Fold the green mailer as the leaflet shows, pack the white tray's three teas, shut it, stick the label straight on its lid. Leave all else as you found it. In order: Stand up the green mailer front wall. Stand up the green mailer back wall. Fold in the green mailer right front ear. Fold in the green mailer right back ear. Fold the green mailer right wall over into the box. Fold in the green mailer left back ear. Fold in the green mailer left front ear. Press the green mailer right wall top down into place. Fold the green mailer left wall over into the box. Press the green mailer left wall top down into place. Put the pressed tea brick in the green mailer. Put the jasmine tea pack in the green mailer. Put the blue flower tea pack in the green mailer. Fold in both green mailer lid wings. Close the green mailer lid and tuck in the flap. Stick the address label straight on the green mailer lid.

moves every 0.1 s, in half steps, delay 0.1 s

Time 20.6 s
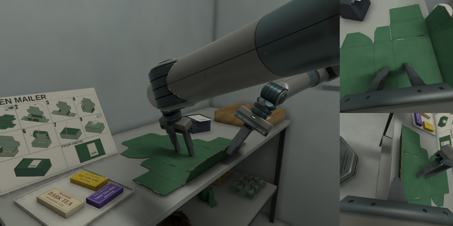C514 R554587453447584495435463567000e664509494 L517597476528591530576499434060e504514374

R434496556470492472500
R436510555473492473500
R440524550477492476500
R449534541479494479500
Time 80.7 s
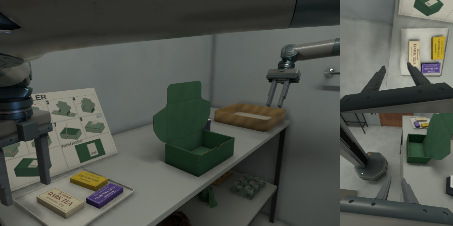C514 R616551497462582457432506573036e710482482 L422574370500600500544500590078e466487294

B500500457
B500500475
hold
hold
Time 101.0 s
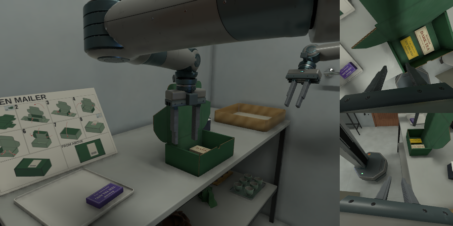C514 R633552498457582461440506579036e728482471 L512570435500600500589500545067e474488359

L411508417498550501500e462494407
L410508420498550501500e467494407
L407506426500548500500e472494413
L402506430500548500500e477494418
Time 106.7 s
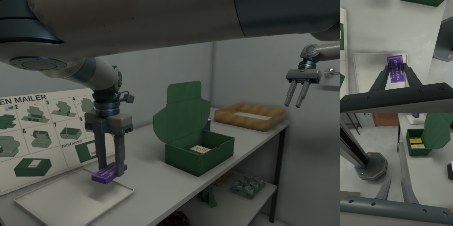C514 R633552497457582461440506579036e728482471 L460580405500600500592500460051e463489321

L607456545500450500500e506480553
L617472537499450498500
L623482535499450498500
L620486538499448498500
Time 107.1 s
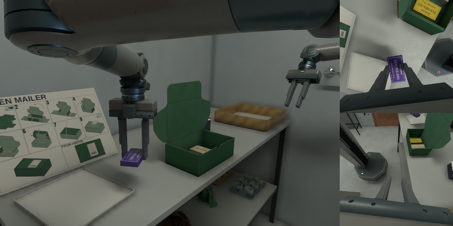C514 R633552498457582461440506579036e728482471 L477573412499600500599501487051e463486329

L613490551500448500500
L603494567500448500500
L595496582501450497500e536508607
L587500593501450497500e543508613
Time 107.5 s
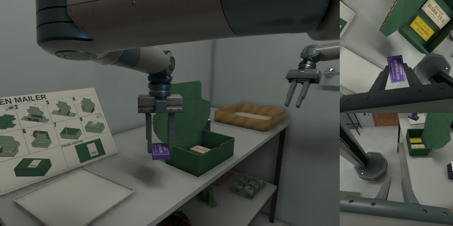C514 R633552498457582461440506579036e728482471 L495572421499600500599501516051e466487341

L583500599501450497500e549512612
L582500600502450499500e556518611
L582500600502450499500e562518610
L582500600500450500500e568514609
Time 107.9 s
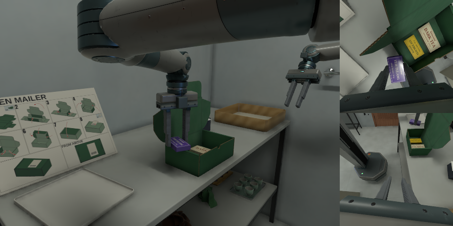C514 R633552498457582461440506579036e728482471 L508572438500600500591500542051e473488358

L580500601500448500500e574512608
L582502600500452500500
L584504601503458501500
L589508601503468501500
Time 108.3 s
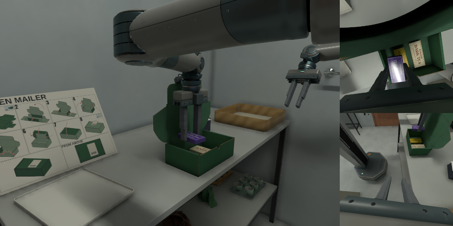C514 R633552498457582461440506579036e728482471 L523573456500600499574501568051e488491380

L593516601
L582540587e602528588
L557578561
L530594534
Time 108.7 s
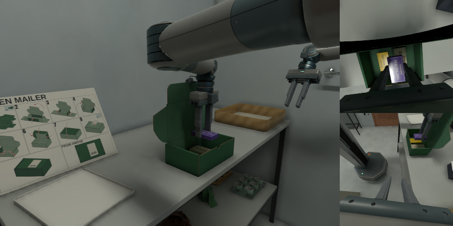C514 R633552498457582461440506579036e728482471 L535577470500600499568501574051e500494391

L508582516
L495558507
L491542504
L493532504
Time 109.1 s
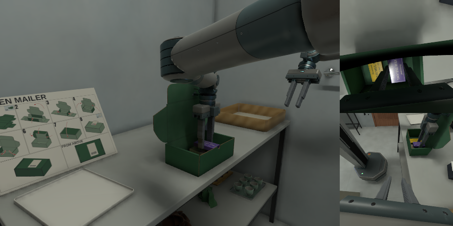C514 R633552498457582461440506579036e728482471 L537589474500600500568500574051e508501396

hold
hold
hold
hold
hold
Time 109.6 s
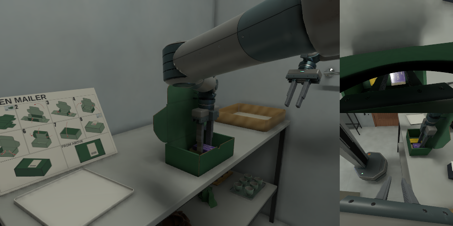C514 R633552498457582461440506579036e728482471 L536593475500600500568500574051e509504396

R457494499504498496500 L500500496500500500513
R413490501509496491500 L500492496
R376486502513494489500 L506454490
R362486502513492487500 L509408487e478448496
R360484501514492488500 L506380477504506500500e459426489
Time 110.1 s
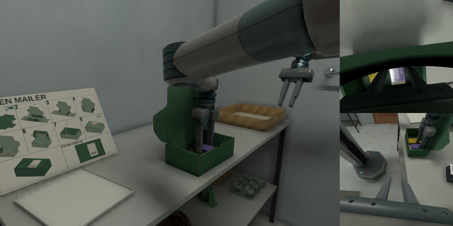C514 R623551498461584463438506578036e720483476 L536592474500600500568500574064e508504396

R360484501514492488500e365494565 L499378467506514499472e446426473
R361486500514494488500 L479406454511526499500
R360484503513494487500 L462432447515536499500
R360486503515494486500 L446454442518542500500
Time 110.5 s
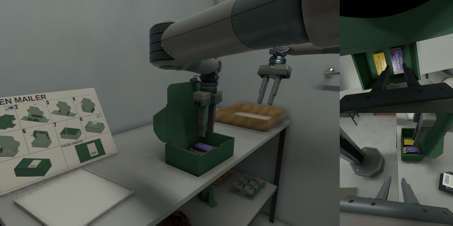C514 R598549499469590468435505576036e694482489 L536572469500600504574497567036e496491389

R359486504515492486500 L443464439520546499500
R360486503516492487500e341480526 L440466438520548499500
R361486505514492488500 L441466440520548499500
R366482518514494488500 L441466440520548499500e431488403
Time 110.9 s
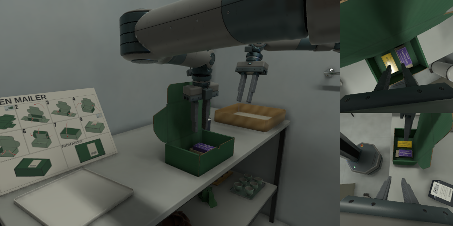C514 R575547500478594474432504573036e669480494 L527567460502599515588491546036e482489373

R372480535516494487500 L441466440520546499500e435488398
R379476558516494487500 L441466440520546499500e440490394
R394478569516494487500 L440468438520548499500e444496389
R425482556512494492500 L440468438521548501500e451494393
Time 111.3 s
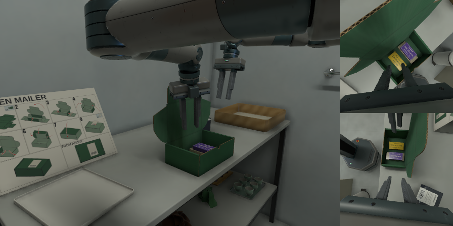C514 R557545505485597480430504571036e649476493 L518562452507597524596487523036e474487361

L441468440521548501500
L442466442521546501500
L444466441520546499500
L444466441520548499500
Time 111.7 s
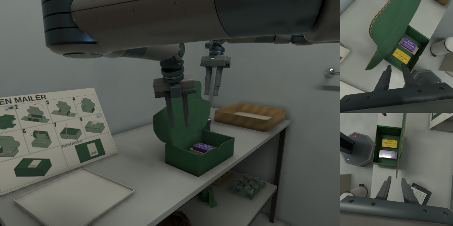C514 R547543511489598484428503569036e634475490 L508557443514594532599487496036e467486342

R502498499 L441470445520548499500
L440470461522548500500
L439472481522548500500
L437476509521548501500
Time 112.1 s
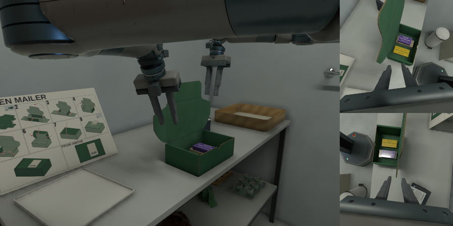C514 R547542512489598484428503569036e635475490 L499552434524590537594488469036e463487326

L438480533521548501500
L438482551521548501500e509516545
L442484554521546501500e512518559
L459488539516532501500e509510545
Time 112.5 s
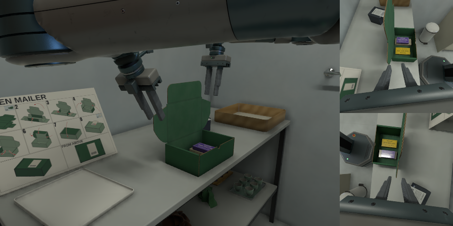C514 R547542512489598484428503569036e635474490 L489549437534585539582493444036e463489325

hold
L495494507
hold
hold
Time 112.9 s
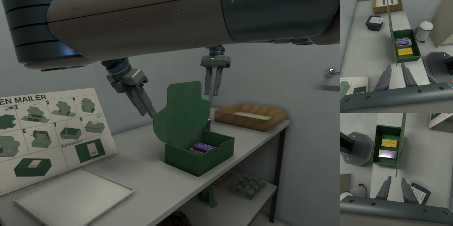C514 R547543512489598484428503569036e635474490 L483548442540583539573497432036e464490330

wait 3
R502498499
hold
hold
R499530494 L513524507
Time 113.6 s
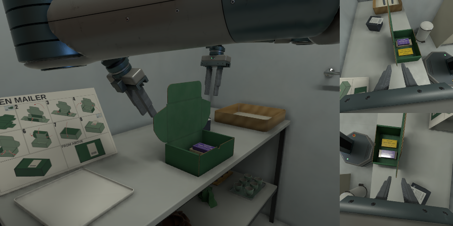C514 R547542512489598484428503569036e635474490 L483548442540583540574497432036e464490330

R494560487 L522548518
R490586480500498500500 L534570528
R490590480 L533572530
R493566486500498500500 L525554523
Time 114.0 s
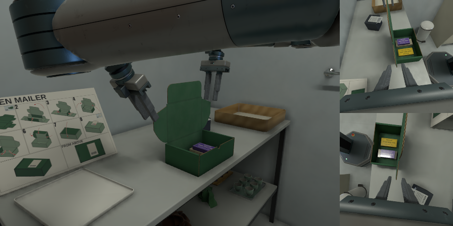C514 R546550510489598484428503569036e634479490 L486554445540583540574497432036e465493332

L514530511500500500500
R500510496 L508508503
R503500496
hold
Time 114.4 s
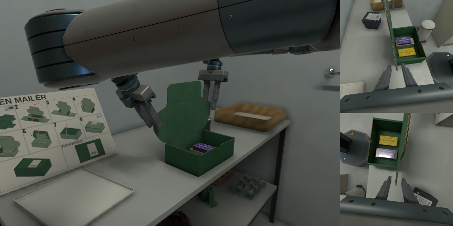C514 R545558509489598484427503569036e633483490 L488561448540583539573497432036e466497335

R502498499500500500464 L502498499500500500464
hold
hold
hold
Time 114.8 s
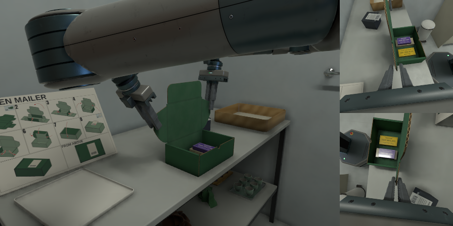C514 R545558509489598484427503569002e632483490 L489561448540583539573497432007e466497336

R503498496500502500500 L503498496500498500500
R507498492502514499500 L508498494500484500500
R513498487502530499500e519494506 L514498488498470501500
R515498481502542499500e531492509 L520496486498458501500e490484467
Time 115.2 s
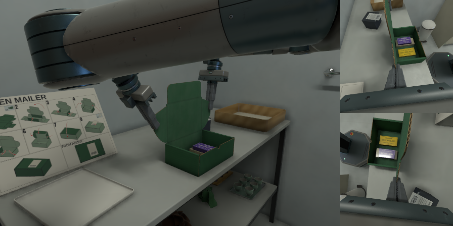C514 R545558509489598484428503570002e633483490 L489561448539583540575497434002e466497335

R516498479502548499500e533490508 L523496484498452501500e490480467
R515498477502550499500 L524496486498452501500
R513498478502550499500 L525498487497450499500
R513498478501550497500 L526498489497450499500
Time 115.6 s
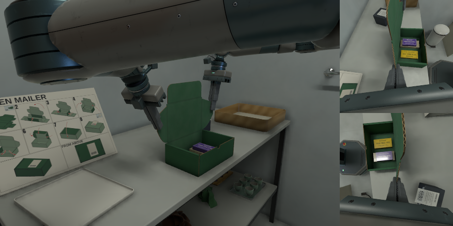C514 R548558505485598489450502587002e641481492 L492560445525583549590498457002e464494327

R511496477501550497500 L527498491497450499500
R510498475501550497500 L528498493497450499500
R508498476501550497500 L527498495497450499500
R505498475501550497500e503488501 L528498497497450499500
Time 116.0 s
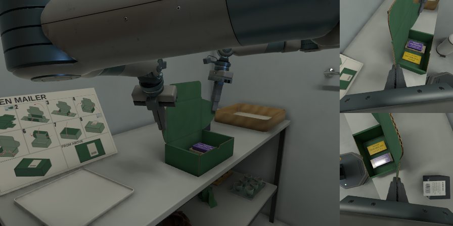C514 R549558502483598493473502596002e644481492 L495560444512583554598498480002e464494326

R505498475501550497500 L528498497497450499500e509510540
R503498474502550499500 L529498499497450499500e512516546
R501498475501550497500 L528498502497452499500e516516555
R499498476502550499500 L527500504497450499500e519522560
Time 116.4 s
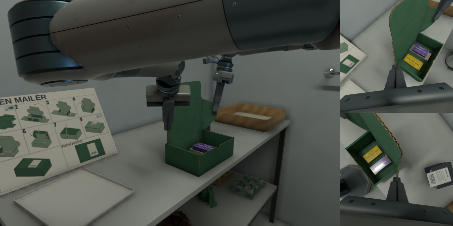C514 R549558498483599498500502600002e645478493 L499560444497584555600499508002e465495330

R498498474502550499500 L527500504497450499500e521518568
R496498475502550499500 L526500507497450499500
R495498476500550500500 L526500507497450499500
R493498477499550498500 L525500510497452499500
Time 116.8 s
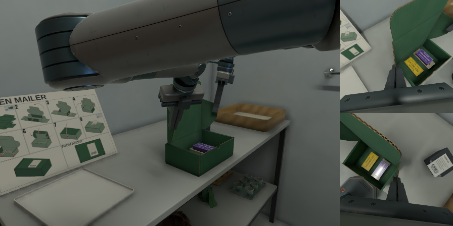C514 R549558494484599504528501596002e644477492 L503560445481584551593499536002e468499340

R491498478502550499500 L523500511497452499500
R489498479502550499500 L521500512497452499500
R487498478502550499500 L521500514497450499500
R485498479502550499500 L521500514497450499500
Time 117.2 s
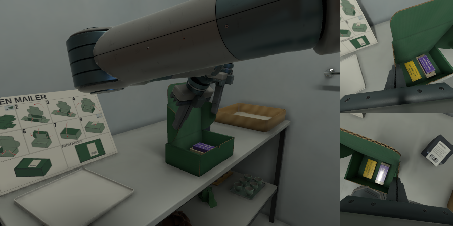C514 R547558491486599508553500585002e641476492 L507560447468584544580500560002e473502353

R487500479503546501500 L520502512500452500500e547514575
R497506481509534509500 L520508504508466507500
R510512479516520519500 L519516493517482516500
R519518479524508526500 L521522485523494524500
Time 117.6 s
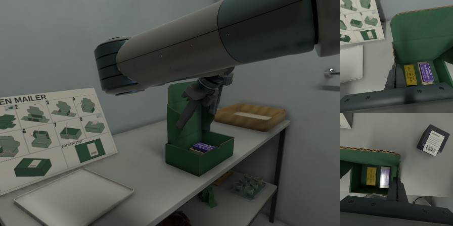C514 R545558488488598513573500569002e637476491 L510560449456583534562501579002e480504365

R522522478526502529500 L521524480527498527500
R523524479528500529500 L520528481527498527500
R521526480528500529500e543538505 L516530483527498527500e521544507
R520528481529500530500e539548503 L514530484528498529500
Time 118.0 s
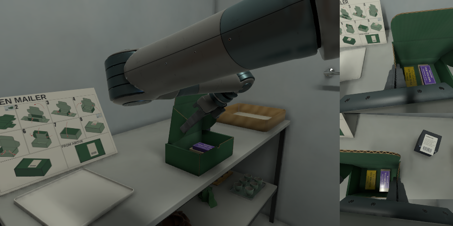C514 R548561485473592527575502567002e645480492 L513563447443570544560498580002e483511366

R517528480528500529500e531556500 L514532484528500529500
R515530481526502529500e528564497 L514534484528500529500
R514528484525502528500e524566495 L513532485525500528500
R509520487517500521500 L509524487518498518500
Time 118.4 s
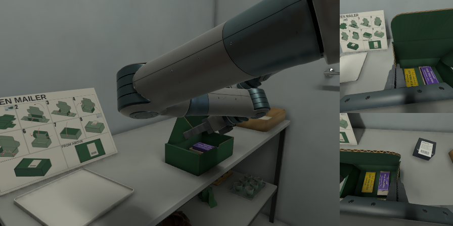C514 R551566483458580542574504567002e651488493 L515568445433551554561496579002e488518368

L504514491509498509500
hold
R501498497500500500500
hold
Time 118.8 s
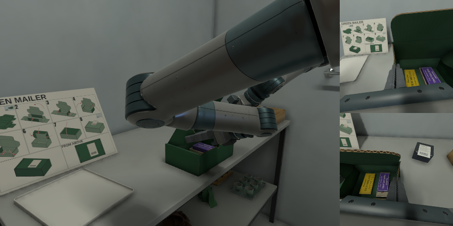C514 R552569481450573548574506567002e654495492 L516570444428540557561495579002e491522369

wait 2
R499498498 L500504496499500498500
R499498498499500498514 L497504495496506502500
L495504489493514504500
R512482487499498498500 L494504487490518507500
